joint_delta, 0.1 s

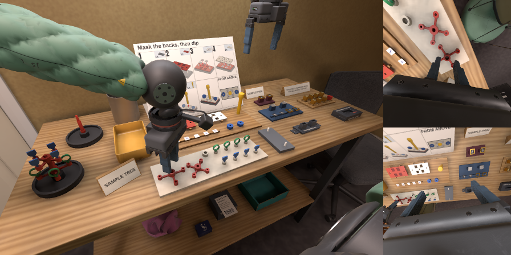R joints -2 113 22 110 -62 99 -153, 574 -547 266, 0 0 -100, 0 -100 0, 110. L joints 122 11 -103 126 -67 67 -33, 436 -151 56, 0 0 -100, -64 76 0, 31. Torso joints 476. Camera 136 -48 391, 71 -39 -58, -48 -88 0

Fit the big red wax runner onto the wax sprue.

L496498496501494496503500
